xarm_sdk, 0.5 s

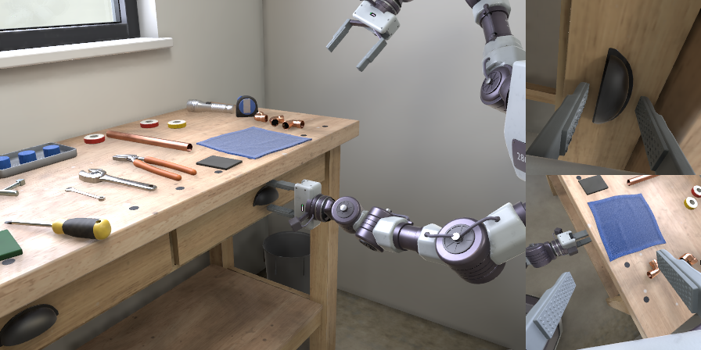R 416 -388 380, 67 4 -74, 44 -82 36, 104. L 633 -311 47, 71 -71 0, -1 0 100, 58. Camera 813 847 523, -13 -93 -34, -99 15 -3
right.set_servo_cartesian([415.6, -388.4, 380.1, 154.1, -34.6, 43.7])
right.set_gripper_position(850)
left.set_servo_cartesian([633.3, -310.7, 47.3, 89.9, -0.4, 45.0])
left.set_gripper_position(471)

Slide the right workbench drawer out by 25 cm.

right.set_servo_cartesian([415.5, -388.5, 380.2, 154.0, -34.7, 43.8])
left.set_servo_cartesian([640.6, -318.9, 47.0, 89.9, -0.2, 45.0])
left.set_gripper_position(144)
